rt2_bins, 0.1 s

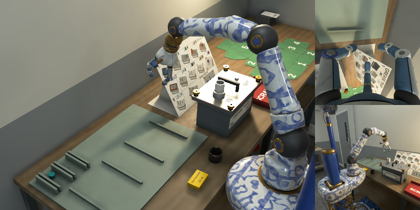R 641 -67 278, 31 1 -95, 84 -46 28, 58, tips 0 -37 146, 32 18 147, -32 19 147. Base. Camera -135 952 1057, 50 -64 -59, -79 -61 -1

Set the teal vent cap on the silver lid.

0 128 128 128 128 128 128 151 128 128 128 128 128 128 128 128 128 128 141 128
